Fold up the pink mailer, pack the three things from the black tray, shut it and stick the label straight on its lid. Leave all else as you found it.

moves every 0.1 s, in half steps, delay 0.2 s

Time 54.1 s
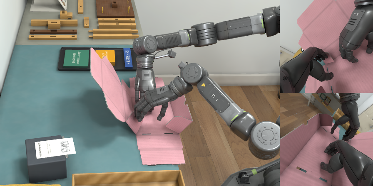C533 R519730583500600499508499400037t516523623i521574625m504577625r488578622l473580609e575689653 L518721553482598498598518510057t515489625i522418626m504417625r488416621l472414609e602699499

L508478490499504504500
L515456480499506508500e510482465
L520440473501508511500i499498500
L522438474501508511500
L527446465500508513500i500499500
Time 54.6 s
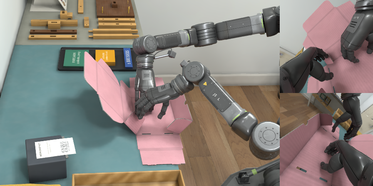C533 R519730583500600499508499400037t516523623i521574625m504577625r488578622l473580609e575689653 L520713549477597499597523506057t515489625i521417625m504417625r488416621l472414609e604696493

L534458450499510515500
L542476434500514517500
L546492421501516522500
L549508418501514522500
L552522423502514520500e618492420
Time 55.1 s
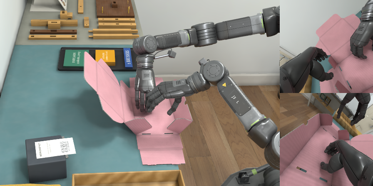C533 R519730583500600499508499400037t516523623i521574625m504577625r488578622l473580609e575689653 L528704537465594501594535497057t515489625i521416625m504417625r488416621l472414609e619695476

L552540433502514520500e621490432
L551556444504512520500e615492449
L549570456504510518500
L545568462503508516500
L531546479501506509500
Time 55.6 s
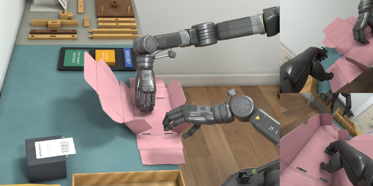C533 R519730583500600499508499400037t516523623i521574625m504576625r488578622l473580609e574689653 L541714519448585508584553487057t515489625i521416625m504417625r488416621l472414609e649694460

L511518493
L499502502
hold
L499502502
L499530502
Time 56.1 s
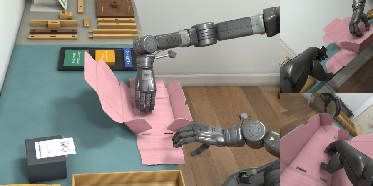C533 R519730583500600499508499400037t516523623i521574625m504576625r488578622l473580609e575689653 L546722515443582511580558485058t515489625i521416625m504417625r488416621l472414609e656694459

L497560501
L478558501500498500500
L458532498
L456496500
L468466502
